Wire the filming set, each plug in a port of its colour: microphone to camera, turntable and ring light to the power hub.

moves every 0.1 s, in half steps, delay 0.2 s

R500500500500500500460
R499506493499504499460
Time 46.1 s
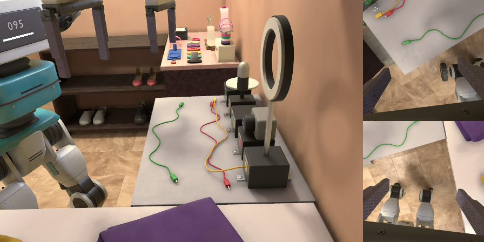C527 R442547422500600500457500410128e384493377 L483562519500600500457500410128e438497580

R496514484499508496460
R495528469496516493500
R492546450493526490460
R490562433491534487460
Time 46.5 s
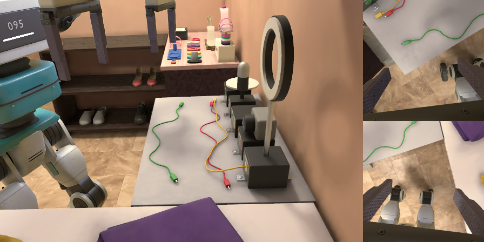C527 R442549420502600499453500412107e383493375 L483562519500600500457500410128e438497580

R489570420488540484460
R489576415484544482460
R487578413482544484460e464516468
R487576413482544487460e471514475
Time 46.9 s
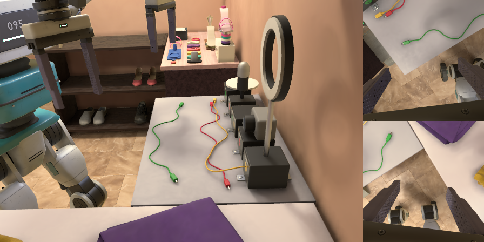C527 R440561407510599491434500425088e375497366 L483562519500600500457500410128e438497580

R487574413481544488475
R489576412479544489500
R489578412481544491500
R489572418480540494500
